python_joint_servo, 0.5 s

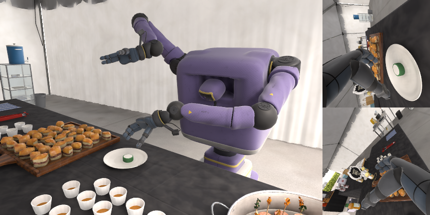R joints -12 139 33 139 -129 88 43, 522 -327 393, 99 3 -11, -1 -95 -32, 83, tips 17 -11 104, 26 92 107, 7 92 107. L joints 75 4 -81 79 46 -32 -40, 581 -153 90, 72 -24 -65, 27 96 -7, 77, tips 16 7 105, 26 -86 107, 7 -86 107. Torso joints 247. Camera 1151 413 429, -77 -58 -25, -61 79 1
right.servo_j([-0.202, 2.418, 0.574, 2.422, -2.248, 1.541, 0.746])
right.gripper.move(0.083)
right.move_thumb(0.017, -0.011, 0.104)
right.move_index(0.026, 0.092, 0.107)
right.move_middle(0.007, 0.092, 0.107)
left.servo_j([1.313, 0.075, -1.410, 1.379, 0.810, -0.557, -0.693])
left.gripper.move(0.077)
left.move_thumb(0.016, 0.007, 0.105)
left.move_index(0.026, -0.086, 0.107)
left.move_middle(0.007, -0.086, 0.107)
torso.move(0.247)

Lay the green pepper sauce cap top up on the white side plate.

left.servo_j([1.351, 0.152, -1.369, 1.543, 0.807, -0.661, -0.633])
left.move_thumb(0.016, 0.007, 0.106)
